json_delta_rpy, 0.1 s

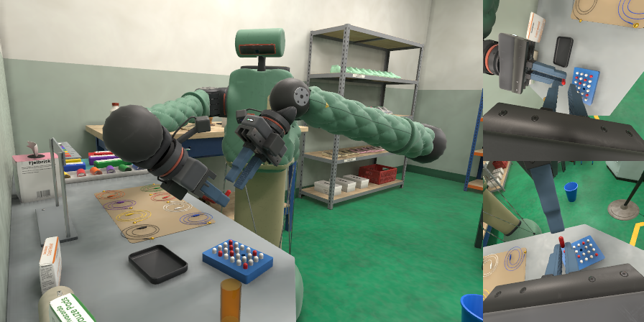R 943 18 127, -54 54 -64, 71 71 0, 8. L 916 45 160, 45 -46 -76, -60 48 -64, 19. Camera 1490 143 322, -97 -15 -21, -16 99 3

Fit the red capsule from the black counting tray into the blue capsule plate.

{"right": {"position": {"x": 0.0, "y": -0.1, "z": 0.0}}, "left": {"position": {"x": 2.7, "y": -2.5, "z": -5.1}}}
